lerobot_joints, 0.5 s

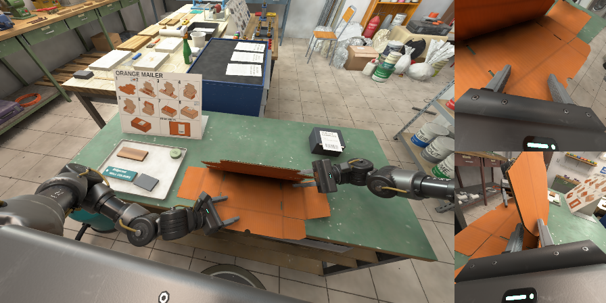R joints 78 42 -129 83 20 57 -144, 484 -155 100, -24 95 -18, 83 30 48, 29. L joints 44 40 -117 128 41 -38 -148, 366 56 17, 56 -67 -49, -77 -64 0, 76. Torso joints 760. Base. Head 12 50. Camera 123 13 632, 63 14 -77, 21 -98 0
{"right_j1.pos": 78.3, "right_j2.pos": 41.6, "right_j3.pos": -129.1, "right_j4.pos": 83.4, "right_j5.pos": 20.5, "right_j6.pos": 57.5, "right_j7.pos": -144.2, "right_grip.pos": 26, "left_j1.pos": 44.0, "left_j2.pos": 40.2, "left_j3.pos": -117.4, "left_j4.pos": 127.7, "left_j5.pos": 40.9, "left_j6.pos": -38.4, "left_j7.pos": -147.9, "left_grip.pos": 69, "t1.pos": 760.3, "forward.pos": 0.0, "left.pos": 0.0, "turn_left.pos": 0.0, "pan.pos": 12.0, "tilt.pos": 50.1}

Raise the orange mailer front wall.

{"right_j1.pos": 86.4, "right_j2.pos": 42.4, "right_j3.pos": -124.2, "right_j4.pos": 78.7, "right_j5.pos": -1.1, "right_j6.pos": 54.1, "right_j7.pos": -106.6, "right_grip.pos": 27, "left_j1.pos": 44.8, "left_j2.pos": 39.9, "left_j3.pos": -118.0, "left_j4.pos": 126.7, "left_j5.pos": 38.9, "left_j6.pos": -39.6, "left_j7.pos": -145.3, "left_grip.pos": 69, "t1.pos": 759.5, "forward.pos": 0.1, "left.pos": 0.0, "turn_left.pos": 0.0, "pan.pos": 12.0, "tilt.pos": 50.0}
